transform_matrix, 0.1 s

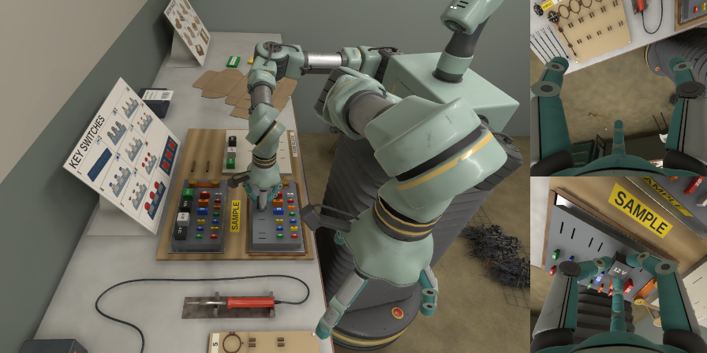R 479 32 84, 0 0 -100, -19 -98 0, 25, tips 0 -19 144, 20 10 146, -19 10 146. L 430 439 353, 0 0 -100, 0 -100 0, 142, tips 0 82 147, 71 -41 147, -71 -41 147. Base. Camera 617 605 754, -17 -69 -70, -98 21 4
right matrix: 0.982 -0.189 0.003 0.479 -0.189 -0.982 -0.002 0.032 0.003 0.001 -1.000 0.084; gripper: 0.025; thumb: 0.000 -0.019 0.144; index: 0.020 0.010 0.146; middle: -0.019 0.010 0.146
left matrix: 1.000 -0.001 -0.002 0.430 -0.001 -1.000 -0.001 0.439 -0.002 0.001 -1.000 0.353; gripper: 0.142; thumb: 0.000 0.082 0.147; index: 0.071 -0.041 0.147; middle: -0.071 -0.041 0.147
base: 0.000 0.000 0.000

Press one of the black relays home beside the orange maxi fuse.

right matrix: 0.982 -0.189 0.003 0.478 -0.189 -0.982 -0.002 0.032 0.003 0.001 -1.000 0.078; gripper: 0.010; thumb: 0.000 -0.015 0.143; index: 0.007 0.006 0.141; middle: -0.006 0.007 0.140
left matrix: 1.000 -0.001 -0.003 0.430 -0.001 -1.000 0.001 0.439 -0.003 -0.001 -1.000 0.353
